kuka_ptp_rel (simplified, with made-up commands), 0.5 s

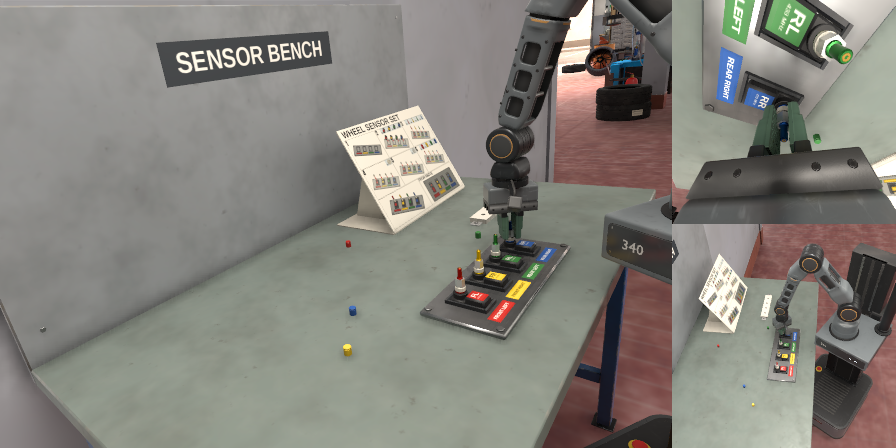R joints 67 34 129 0 18 -132, 194 -310 52, 0 0 -100, 91 -41 0, 14. Torso joints 545. Base. Camera 794 404 435, -28 -90 -34, -93 34 -13

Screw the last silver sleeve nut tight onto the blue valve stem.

PTP_REL {A1 0.05, A2 0.01, A3 0.02, A4 0.27, A5 -0.05, A6 22.16}
GRIP(0.0)
